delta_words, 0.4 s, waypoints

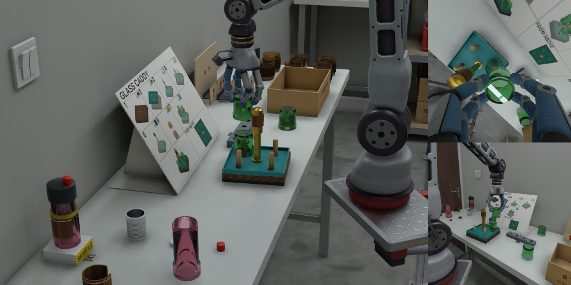R 64 669 1809, 1 100 0, -56 0 83, 33, tips 19 -24 146, 18 25 146, -18 27 146, -18 -26 146. Base. Camera 1672, -1 40 92, 100 2 0

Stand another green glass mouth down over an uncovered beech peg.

R left 49 up 36 near 55 tipaway 0 close 14t500511496i500483495m500483495r500517495 B500500500
